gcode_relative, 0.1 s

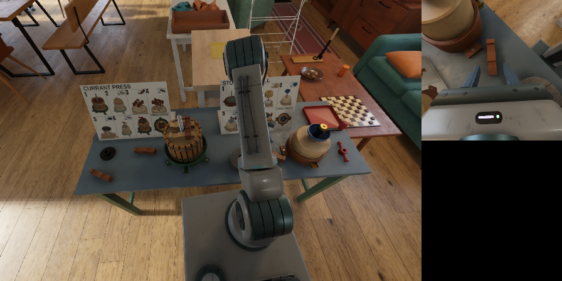R 405 -217 76, -40 -50 -77, -78 62 0, 53. Base. Head -8 57. Camera -7 140 819, 54 -8 -84, -15 -99 0

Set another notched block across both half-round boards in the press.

G91 G1 X-1.7 Y-1.8 Z-4.1
